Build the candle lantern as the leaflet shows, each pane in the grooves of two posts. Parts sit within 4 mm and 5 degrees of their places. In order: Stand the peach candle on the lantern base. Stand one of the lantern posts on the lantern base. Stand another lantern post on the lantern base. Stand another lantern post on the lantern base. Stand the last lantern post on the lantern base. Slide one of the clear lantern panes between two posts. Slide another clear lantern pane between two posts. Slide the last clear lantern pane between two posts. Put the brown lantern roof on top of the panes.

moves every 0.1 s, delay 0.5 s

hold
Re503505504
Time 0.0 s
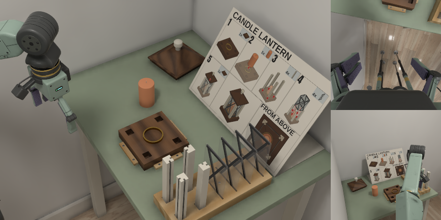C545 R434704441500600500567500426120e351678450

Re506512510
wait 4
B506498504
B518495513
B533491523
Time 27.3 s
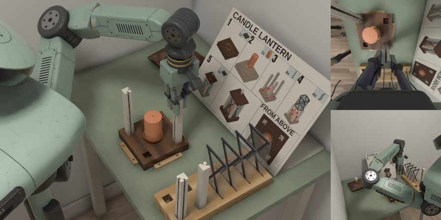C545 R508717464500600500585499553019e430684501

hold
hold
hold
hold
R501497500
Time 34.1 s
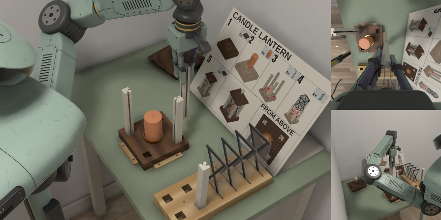C545 R510701480500600500585500553019e432677499

R499513500
R500508500
hold
hold
hold
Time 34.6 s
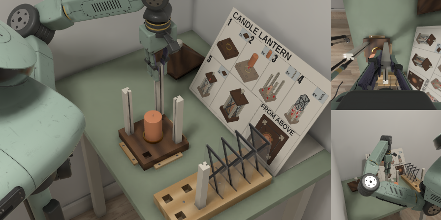C545 R494708486500600500585500553019e412680498

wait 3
R500502499
R500503499500501500500
R500504499
R500504499
R500505500
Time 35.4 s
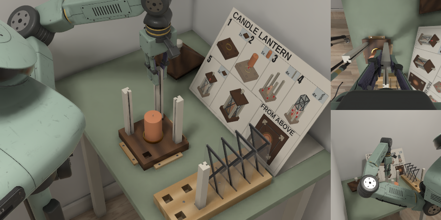C545 R494710486500600500585500553019e411681499

R500505500
R500506500
R500506500
R500506500
R500506500
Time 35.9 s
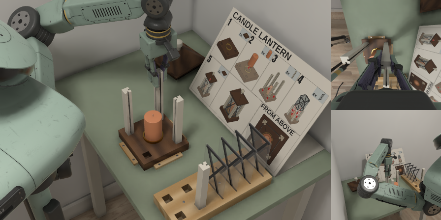C545 R494712486500600500585500552019e411682499

R500506500
R500506500
R500506500
R500504500
hold
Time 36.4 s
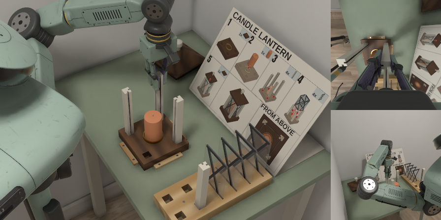C545 R494715486500600501585500552019e411684499

hold
R500501500500500500518
hold
hold
hold
hold
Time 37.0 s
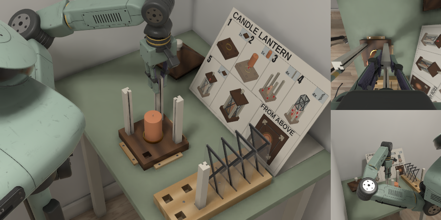C545 R494718486500600501585500552019e410685500

hold
R500498500
R500492501
R500483500
R500473500
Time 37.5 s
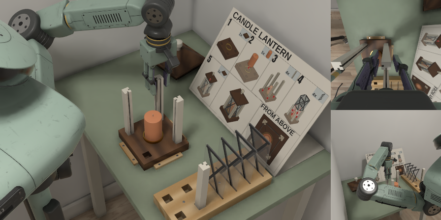C545 R494718486500600501585500552038e410685500

R502467496
R505465485
R510469471
R515482458
R518494448
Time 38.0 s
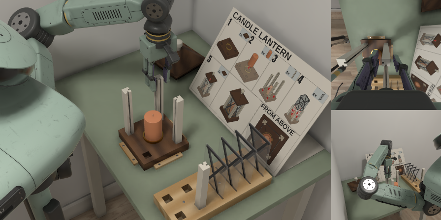C545 R494711486500600501585500553038e411682499

R520500443
R520500444e534489495
R519500444e540494496
R520501444e547500497
R519501444e550501495
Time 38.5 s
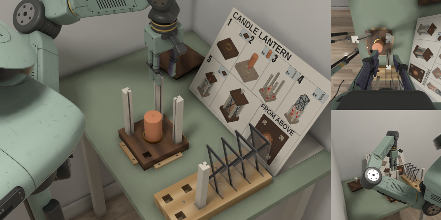C545 R500699470500600501585500552038e420671495

R519501445e553503492
R519500445499500499500e552500486
R520501444e554502481
R519502446e556507479
R517508453e548508480
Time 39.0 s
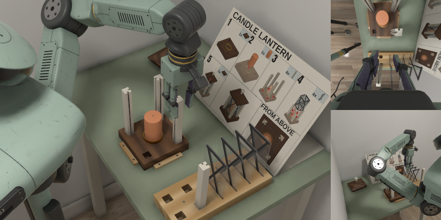C545 R510699441500600501585500552038e442667492

R512519468e530509488
R506527485
R502530496
R500527500
R500522501
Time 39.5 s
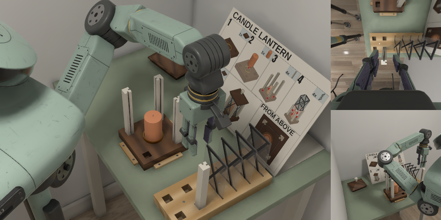C545 R519700416500600501585500552038e465668485

R500516501
R500511500
R500507500
hold
hold
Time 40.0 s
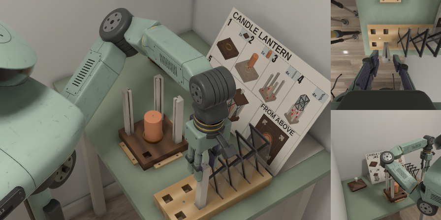C545 R521714410500600500585500552038e473674483

hold
R500500500500500500462
hold
hold
hold
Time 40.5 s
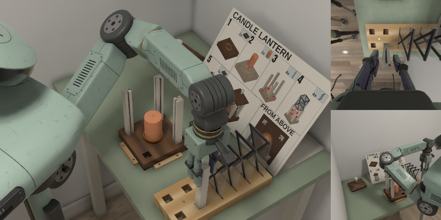C545 R521717410500600500585500552038e473675484

hold
hold
R500498500
R500493500
R500486500
R499478499
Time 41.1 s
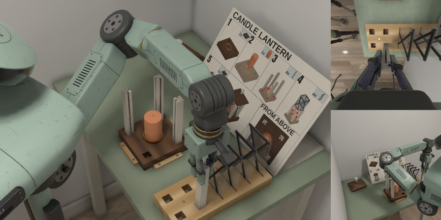C545 R521717410500600500585500552020e473675484

R497472502
R491469511
R483472521
R475483530
R470493536
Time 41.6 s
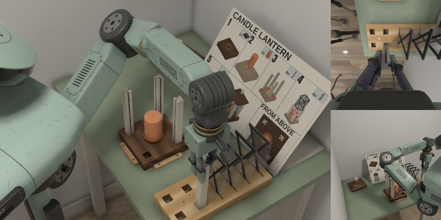C545 R521715410500600500585500552020e473674483

R468500540
R468501539
R467501540e453511520
R467500540e444504515
R468500539e439500510
